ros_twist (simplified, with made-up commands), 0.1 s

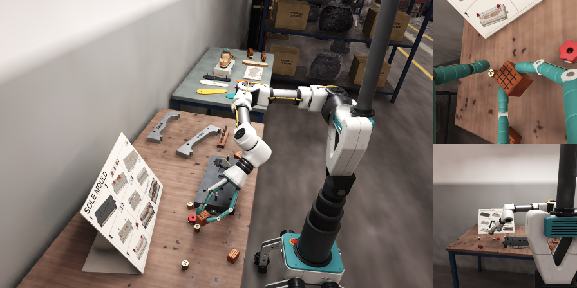R 567 327 114, 58 52 -63, -46 -42 -78, 39, tips 0 -31 200, 20 11 201, -20 9 200. Base. Camera 527 1080 900, 2 -84 -55, -100 -7 7

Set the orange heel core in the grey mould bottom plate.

twist: {linear: {x: -0.045, y: -0.269, z: 0.049}, angular: {x: -0.07, y: 0.04, z: 0.80}}
gripper: {position: 0.023}
thumb: {thumb_x: 0.000, thumb_y: 0.000, thumb_z: 0.000}
index: {index_x: 0.000, index_y: 0.000, index_z: 0.000}
middle: {middle_x: 0.000, middle_y: 0.000, middle_z: 0.000}
cmd_vel: {linear: {x: 0.000, y: 0.000}, angular: {z: 0.00}}
